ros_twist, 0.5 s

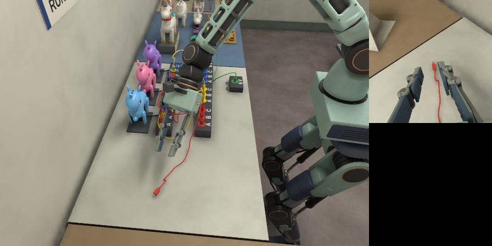R 565 303 145, 19 68 -71, 96 -28 -1, 34. Base. Camera 419 800 749, 13 -70 -70, -98 -19 1

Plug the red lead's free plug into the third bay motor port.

twist: {linear: {x: 0.025, y: 0.109, z: -0.160}, angular: {x: 0.00, y: 0.00, z: -0.03}}
gripper: {position: 0.034}
cmd_vel: {linear: {x: 0.000, y: 0.000}, angular: {z: 0.000}}
